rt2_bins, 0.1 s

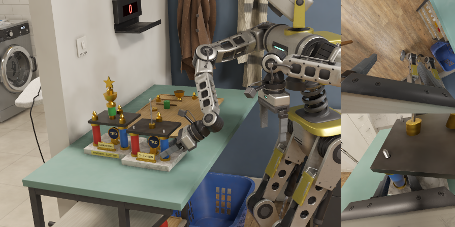R 557 -1 55, 79 -29 -53, -35 -94 0, 46. L 308 350 229, 0 0 -100, 0 -100 0, 110. Base. Camera 937 1616 793, -23 -91 -34, -96 26 -5

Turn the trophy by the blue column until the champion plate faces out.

0 128 128 128 128 128 128 242 128 128 128 128 128 128 0 128 128 128
